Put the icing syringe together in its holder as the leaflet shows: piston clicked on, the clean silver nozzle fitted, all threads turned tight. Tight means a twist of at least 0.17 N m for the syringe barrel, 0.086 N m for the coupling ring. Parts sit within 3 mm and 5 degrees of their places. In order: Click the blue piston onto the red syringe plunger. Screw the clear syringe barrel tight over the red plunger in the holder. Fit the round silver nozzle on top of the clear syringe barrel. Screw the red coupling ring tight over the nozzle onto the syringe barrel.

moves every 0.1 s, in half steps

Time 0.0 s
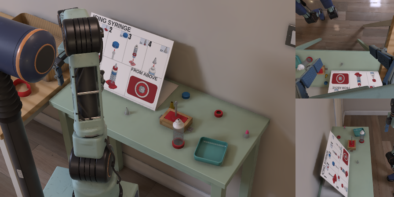C542 R433780576500600500404500529138e453673500

hold
B505500500
B518500500
B534499500
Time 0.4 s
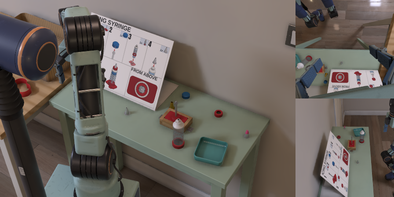C542 R434780581500600500404500529138e454673502

B545498500
B548498500
B541499500
B528500500
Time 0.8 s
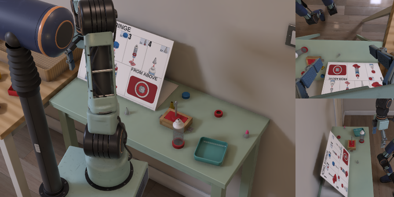C542 R441780600500600499404500529138e461673521

hold
hold
hold
hold
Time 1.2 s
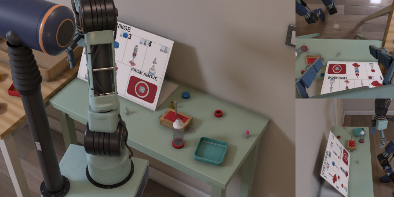C542 R441780600500600500404500529138e461673523

hold
hold
R503502501500496500460
R515508504504480498460
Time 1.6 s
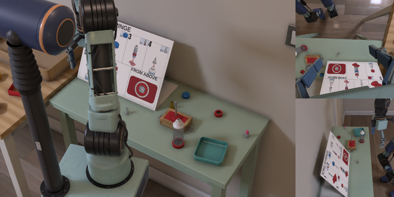C542 R441781600500600500403500526133e461673523

R534518511506464499460
R558534518504468500460
R581548525502480499460
R595552532502488499460
